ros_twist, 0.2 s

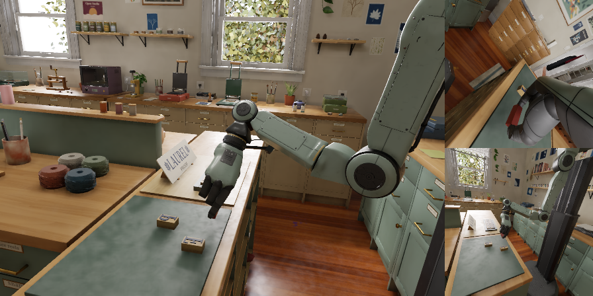R 482 -60 923, 32 -4 -95, 0 100 -5, 27, tips 20 24 148, 20 88 150, 8 52 85, -13 48 76. Base. Camera 331 595 1305, 20 -93 -31, -97 -22 4

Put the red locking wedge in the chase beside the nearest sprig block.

twist: {linear: {x: 0.028, y: -0.175, z: 0.068}, angular: {x: 0.04, y: -0.01, z: -0.62}}
gripper: {position: 0.012}
thumb: {thumb_x: 0.000, thumb_y: 0.000, thumb_z: 0.000}
index: {index_x: 0.000, index_y: -0.009, index_z: -0.001}
middle: {middle_x: -0.001, middle_y: 0.000, middle_z: -0.019}
ring: {ring_x: 0.000, ring_y: 0.000, ring_z: -0.008}
cmd_vel: {linear: {x: 0.000, y: 0.000}, angular: {z: 0.00}}
